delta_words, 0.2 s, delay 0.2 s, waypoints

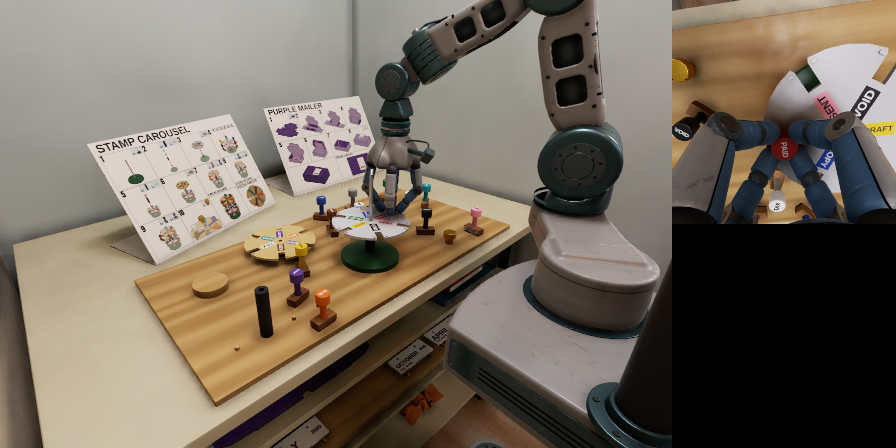R 116 330 779, -1 100 -1, -98 -1 21, 20, tips 0 -19 157, 20 0 157, 0 20 157, -20 0 157. Base. Camera 452, -1 43 90, 100 2 0

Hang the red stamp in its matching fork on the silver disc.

R right 0 tipaway 0 open 16t500490500i509500501m500509501r491500500 B500500500
